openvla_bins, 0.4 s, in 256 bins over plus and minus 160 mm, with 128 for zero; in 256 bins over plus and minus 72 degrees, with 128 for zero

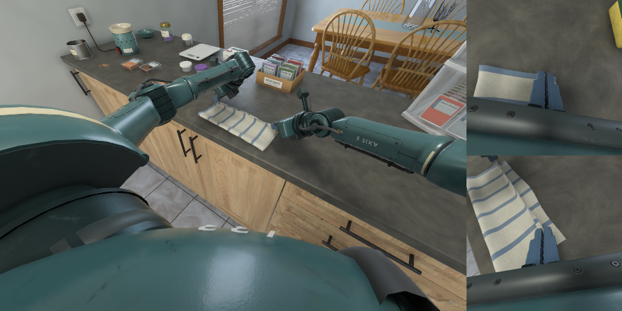R 147 -103 626, -37 -12 92, 88 -36 31, 2. L -64 -234 739, -46 21 87, 66 -57 49, 2. Camera 441, 0 -65 -76

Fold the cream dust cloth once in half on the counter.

132 130 138 128 128 129 37 132 130 138 128 127 128 37
